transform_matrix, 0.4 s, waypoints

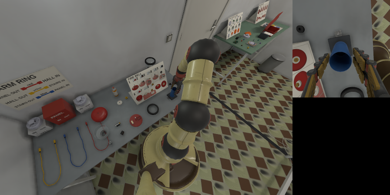R 443 -376 109, 0 0 -100, -100 1 0, 64. Base. Camera 38 154 933, 47 -25 -85, -46 -89 0
matrix: -0.008 -1.000 -0.004 0.443 -1.000 0.008 -0.003 -0.376 0.003 0.004 -1.000 0.109; gripper: 0.064
base: 0.000 0.000 0.000

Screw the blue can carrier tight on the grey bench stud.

matrix: 0.378 -0.926 -0.003 0.442 -0.926 -0.378 -0.007 -0.375 0.005 0.006 -1.000 0.109; gripper: 0.042
base: 0.001 0.000 0.000
